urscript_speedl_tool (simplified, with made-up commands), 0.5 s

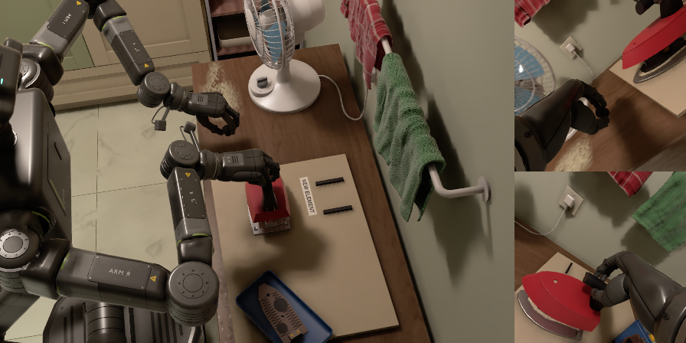R -58 1175 814, 42 90 7, 89 -43 13, 20, tips 15 27 124, 24 62 125, 6 62 125, -10 43 56, -22 42 51. L -164 1271 1038, 37 93 -1, -93 37 4, 20, tips 15 -29 124, 23 -62 126, 6 -65 126, -10 -41 64, -21 -39 58. Camera 1343, -5 82 58, 100 6 0

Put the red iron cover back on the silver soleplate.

right: speedl(in_tool([-0.001, -0.010, 0.021, 0.02, -0.08, 0.00]), a=5)
right: rq_move(242)
right: set_thumb([0.000, 0.000, 0.000])
right: set_index([0.000, 0.000, 0.000])
right: set_middle([0.000, 0.000, 0.000])
right: set_ring([0.000, 0.000, 0.000])
right: set_little([0.000, 0.000, 0.000])
left: speedl(in_tool([0.000, 0.000, 0.000, 0.00, 0.00, 0.00]), a=5)
left: rq_move(211)
left: set_thumb([0.000, 0.000, 0.000])
left: set_index([0.000, 0.000, 0.000])
left: set_middle([0.000, 0.000, 0.000])
left: set_ring([0.000, 0.000, 0.000])
left: set_little([0.000, 0.000, 0.000])
